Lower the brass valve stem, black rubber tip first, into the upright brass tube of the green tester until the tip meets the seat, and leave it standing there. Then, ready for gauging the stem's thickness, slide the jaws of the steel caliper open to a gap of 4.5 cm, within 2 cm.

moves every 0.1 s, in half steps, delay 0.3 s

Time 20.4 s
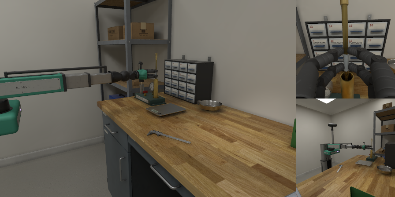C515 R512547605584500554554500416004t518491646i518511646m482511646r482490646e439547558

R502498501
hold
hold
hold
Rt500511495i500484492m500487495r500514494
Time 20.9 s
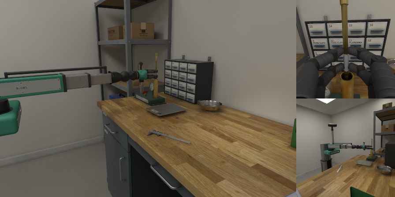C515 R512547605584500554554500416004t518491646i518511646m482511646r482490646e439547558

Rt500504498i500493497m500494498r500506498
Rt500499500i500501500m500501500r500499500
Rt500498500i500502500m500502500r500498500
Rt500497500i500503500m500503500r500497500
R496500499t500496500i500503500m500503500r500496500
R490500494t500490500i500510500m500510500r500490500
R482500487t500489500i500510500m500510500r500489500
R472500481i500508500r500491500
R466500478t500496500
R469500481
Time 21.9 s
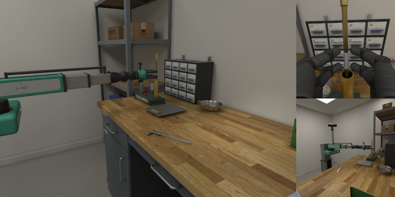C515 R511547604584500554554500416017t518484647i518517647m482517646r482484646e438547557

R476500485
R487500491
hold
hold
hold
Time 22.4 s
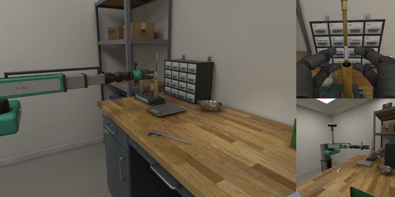C515 R502547599584500554554500416033t518475647i518524647m482525646r482476646e430547552

R500490500e500490500
R500474500e500472500
R500458500e500462500
R500456500e500456500
R500462500e500460500
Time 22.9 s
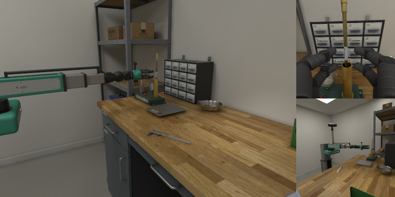C515 R502546599584500554554500416033t518475647i518524647m482525646r482475646e430546552

R500476500e500476500
hold
hold
hold
hold
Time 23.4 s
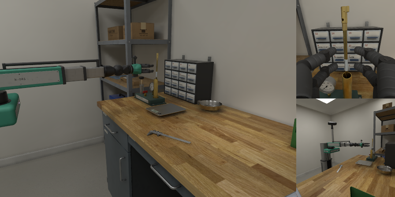C515 R502537599584500554554500416033t518475647i518524647m482525646r482475646e430536552

R515512476493504502500t500504500i500496500m500497500r500504500
R530522450485508503500t500505500i500495500m500496500r500505500
R543532426478510504500t500505500i500495500
R549538410474512506500t500505500i500495500m500496500r500505500
R549540400472512508500m500496500
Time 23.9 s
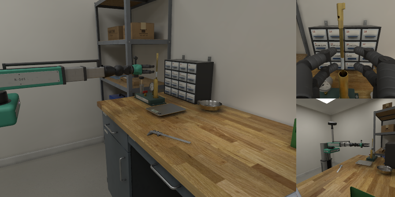C515 R504538597585502553553499415031t518476647i518524647m482524646r482476646e431537550

R546540397472510508500m500496500
R540540395472510511500t500504499i500494499m500496499r500505499
R536542394472510511500t500499500i500499500m500499500r500501500
R530540394472510511500t500499500i500501500
R528540394474508512500m500500501
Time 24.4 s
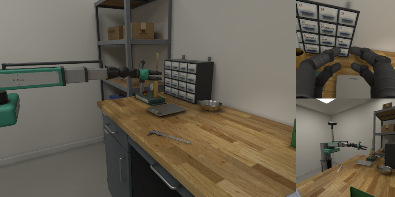C515 R516548572589518542546480413018t518483647i518517647m482518646r482483646e439537535

R523540393475508513500
R519540392475508513500r500499500
R513538390474506515500
R509538389476506516500
R504538388476506516500
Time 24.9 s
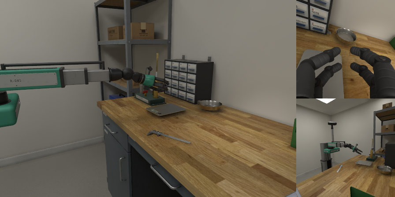C515 R525559542588537528542463417017t518483646i518517646m482517647r482484646e447537517

R500536389477504517500
R495536390479502519500
R492536390479502519500
R486534390480502520500
R482534389480502520500
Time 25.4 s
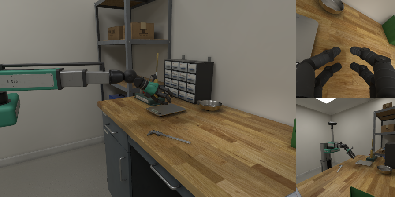C515 R526571507582556513546451426017t518483646i518517646m482517647r482483646e451537497

R476532390482502521500
R472530391483500520500
R466530392485498521500
R464528398486498522500
R471522420490500518500
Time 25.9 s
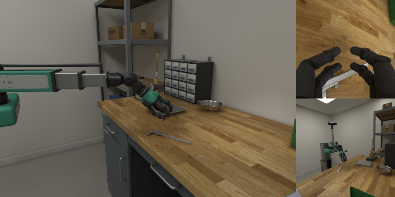C515 R521581476570572501555447435017t518483646i518517646m482517647r482483646e453537477

R480514446492500512500
R488508474
R497504492497500503500
hold
hold
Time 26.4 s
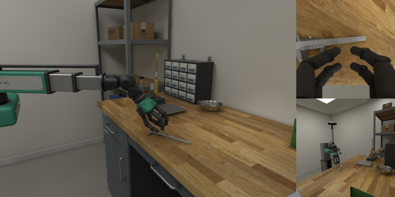C515 R513586454558581494564450441017t518483646i518517646m482517647r482483646e452537460

R517506499502500507500
R535516496501500514500
R551522493500498521500
R555524494502498525500
R551524493503498527500
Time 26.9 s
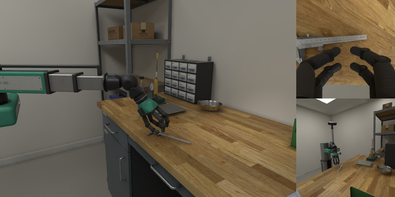C515 R515588453555584494566453441017t518483646i518517646m482517647r482483646e455537459

R539524494503498527500
R521520497502500525500
R508516499502500525500
R503514500503500527500
R504510498503500527500
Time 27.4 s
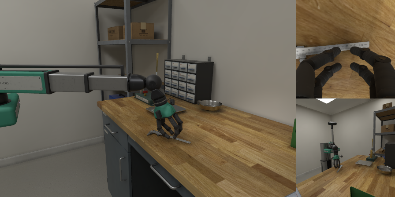C515 R527595451533594497576471442017t518483646i518517646m482517647r482483646e480537456

R506508500503500527500
R504506501502500525500
R503504500501500520500
R501502498501500514500
hold
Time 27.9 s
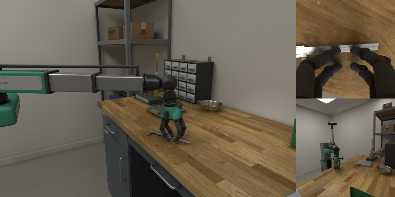C515 R528598451509600499581493441017t518484646i518517646m482517647r482483646e496536455

Rt500498501
R500500500499500502500
Ri500500501
hold
R497502500t500498502
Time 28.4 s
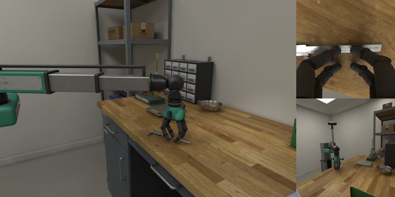C515 R528598451500600500581500441016t519484646i518517646m482517647r482483646e503537454

R495502503t500497502i500501501
R489502506
R485502511
R482502511
R481502513t500496501
R480502514
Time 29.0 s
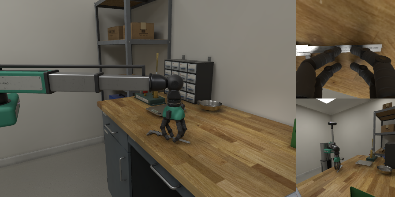C515 R527598452500600500581500441016t519485646i518517646m482517647r482483646e502537455

R480502514t500495502
R481502513i500501502
R485502511
R488502508t500495502
hold
